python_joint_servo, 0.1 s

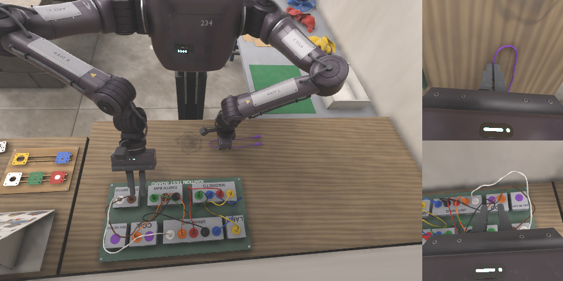R joints 113 50 -117 119 -55 -33 -27, 573 -186 1091, 71 0 -71, -1 -100 -1, 18. L joints 92 30 -123 120 -60 -14 -93, 331 110 885, 0 0 -100, -100 -2 0, 2. Torso joints 809. Base. Camera 769 -47 1722, -49 12 -87, 9 99 9
right.servo_j([1.970, 0.873, -2.047, 2.077, -0.964, -0.579, -0.478])
right.gripper.move(0.018)
left.servo_j([1.612, 0.527, -2.152, 2.093, -1.053, -0.242, -1.630])
left.gripper.move(0.002)
torso.move(0.809)
base.move(0.000, 0.000, 0.000)

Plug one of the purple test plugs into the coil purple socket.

right.servo_j([1.973, 0.873, -2.044, 2.079, -0.970, -0.577, -0.474])
left.servo_j([1.731, 0.654, -2.103, 2.168, -1.123, -0.141, -1.610])
left.gripper.move(0.000)
torso.move(0.807)
